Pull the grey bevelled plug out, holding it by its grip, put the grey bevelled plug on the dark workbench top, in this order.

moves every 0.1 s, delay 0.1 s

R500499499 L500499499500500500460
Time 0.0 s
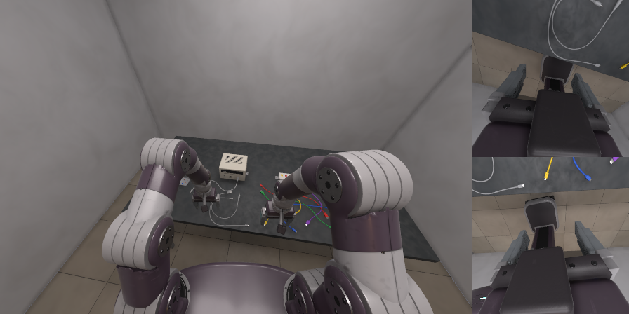C544 R542667319500600500600500498094e546550283 L467685346500600499600500498094e462567312

L504501505502500500460
L511503516505501500460
L518506528508502499481
L524509537511503499500
L528510543513503499500
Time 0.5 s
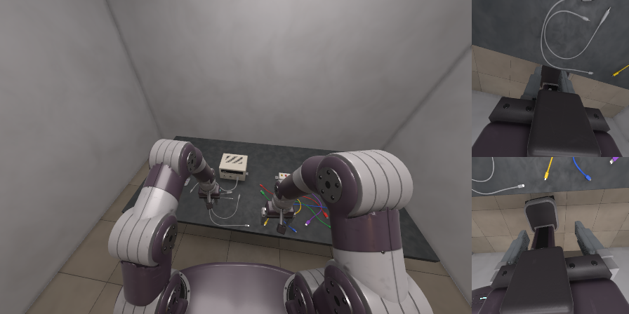C544 R542667319500600499600500498094e546550283 L473688355501600507600500496036e465570315

L530511546514503498500
L530511547515503498500
L529511547515503498500
L529512546515503498500
L529513546516503499500
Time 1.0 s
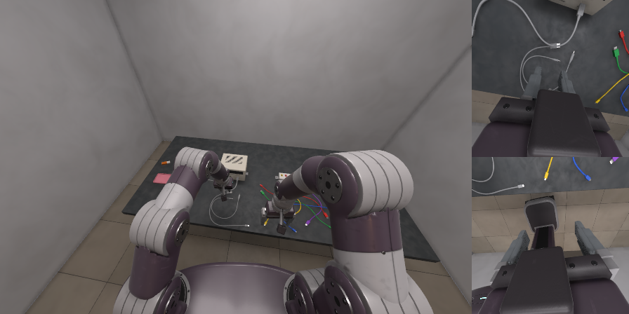C544 R542667319500600500600500498094e546550283 L489695380504595531600499490036e473582321

L529514547516503499500
L527514547515503498500
L522514541513503498500
L516514532511502499500
L510511522508501499500
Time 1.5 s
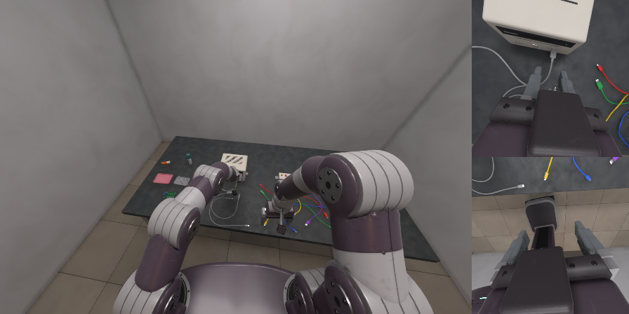C544 R542667319500600500600500498094e546550282 L503704403508585553599500485036e480604325

L505508513
L501504506
hold
hold
hold
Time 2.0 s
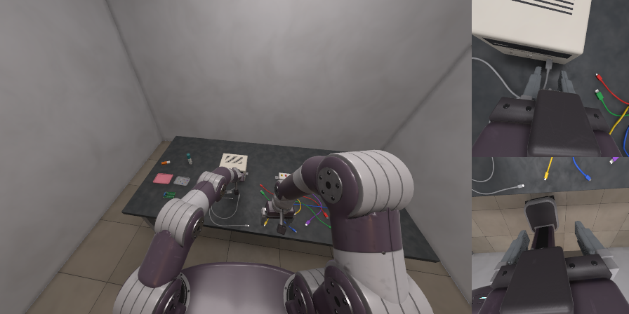C544 R542667319500600499600500498094e546550282 L505707408509582557599500485036e481614326

hold
hold
L500498499
L500497499
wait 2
L499500499
L499505502498500500500
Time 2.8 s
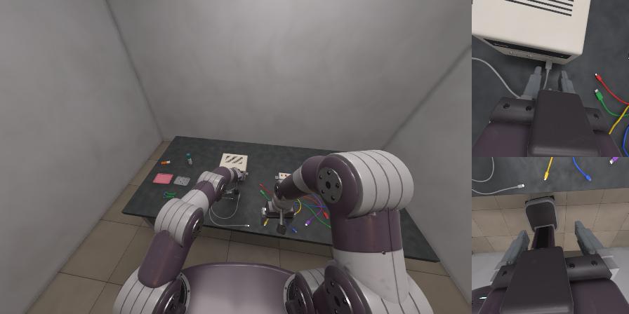C544 R542667319500600499600500498094e546550282 L505707409509582557599500485036e481614326

L499511506497500501500
L499517509496500501500
L500518511496500500500
L500516509497500500500
L500512507498500500500
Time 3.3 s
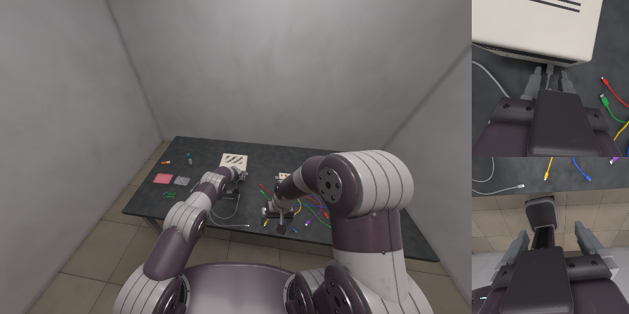C544 R542667319500600500600500498094e546550282 L505714412508585552599500485036e481621331

L500507504499500500500
L500504502499500500500
hold
hold
hold
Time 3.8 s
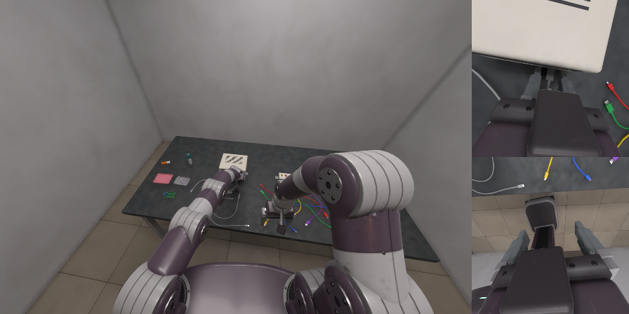C544 R542667318500600499600500498094e546550282 L505718415507587549599500485036e481630332

L499499498500500500464
hold
hold
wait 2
L499499497
L499499495
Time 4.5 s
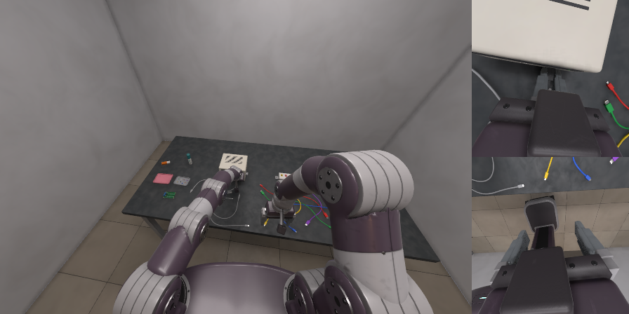C544 R542667319500600499600500498094e546550282 L505718415508587549599500485014e481630332

L498499491
L497499486
L497499481
L497499480
L498498489
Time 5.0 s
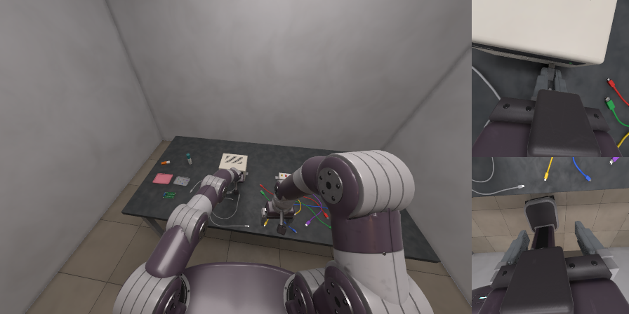C544 R542667318500600499600500498094e546550281 L504718411508587549599500485014e481624331

L499500496500500500500
hold
hold
hold
L501502498498500500500
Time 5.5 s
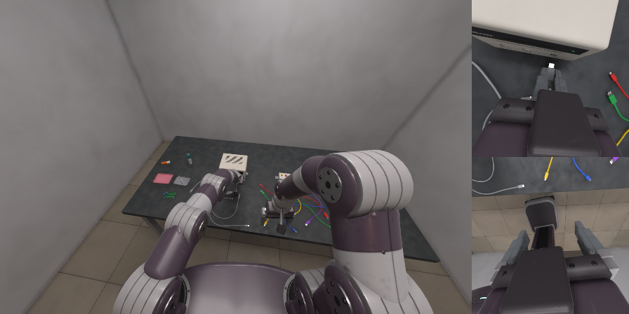C544 R542667318500600499600500498094e546550282 L504718409508587549599500485014e481622331

L503507498496500501500
L504511498494500501500
L503513498494500501500
L502512498495500501500
L501509497496500500500
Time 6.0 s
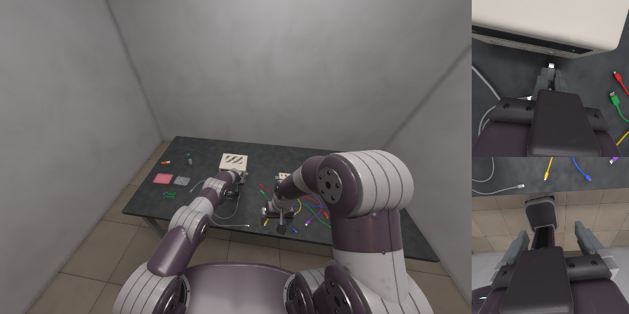C544 R542667319500600499600500498094e546550282 L505723408506591542599500485014e482630331

L500505497497500500500
L499503498498500500500
hold
hold
hold
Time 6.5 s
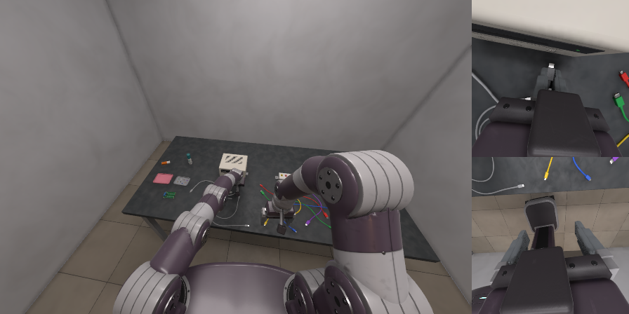C544 R542667319500600499600500498094e546550282 L506726408506593537599500485014e481638330

hold
L500499499500500500520
hold
hold
hold
L499494499
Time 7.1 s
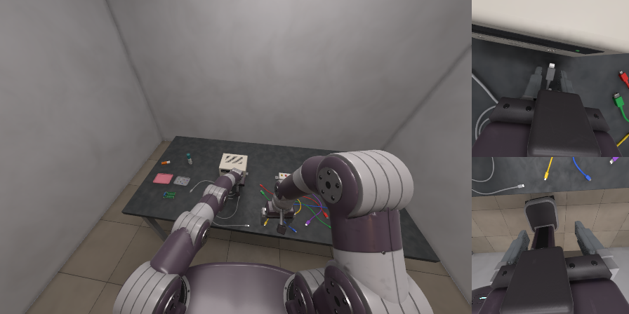C544 R542667319500600499600500498094e546550282 L506726408506593537599500484034e481638330

L499485498
L499474495
L499466491
L498461486
L497462482
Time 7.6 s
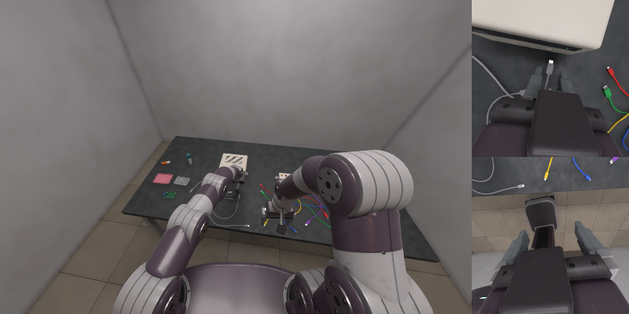C544 R542667318500600499600500498094e546550282 L506715406506592538599500485034e482622332

L496467481
L497474483
L498483487
hold
L499498498
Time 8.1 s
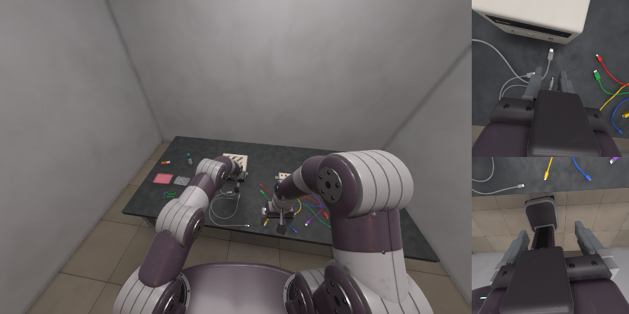C544 R542667319500600499600500498094e546550283 L504701398506592538599500484034e482601329

hold
hold
hold
hold
hold
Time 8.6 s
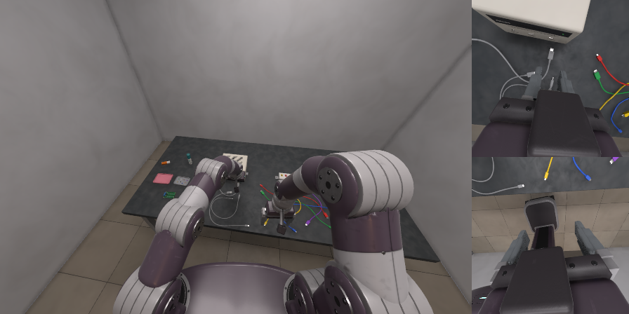C544 R542667319500600499600500498094e546550282 L504701398506593537599500485034e482600329

hold
hold
hold
hold
hold
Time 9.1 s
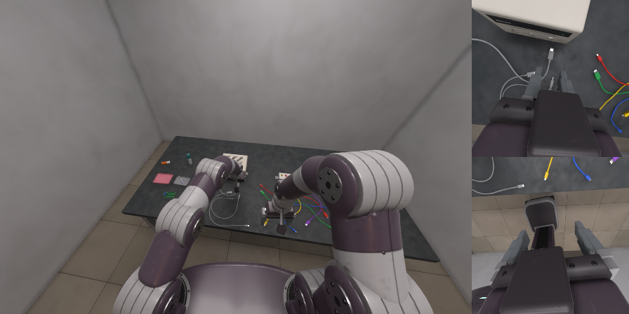C544 R542667319500600499600500498094e546550282 L504701398506593537599500485034e482600329

done
